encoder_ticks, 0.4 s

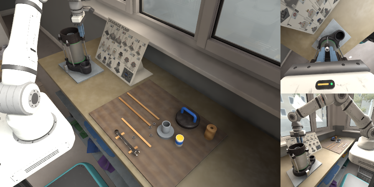R joints -42 43 73 0 63 87, 541 441 247, 0 1 -100, -70 -71 -1, 15. Torso joints 563. Base. Camera 45 -650 809, 49 55 -68, 74 -67 -1
1565,2538,2880,2051,2768,3038,15,563,0,0,2048

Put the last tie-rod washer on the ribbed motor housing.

1565,2546,2886,2050,2753,3038,25,563,0,0,2048
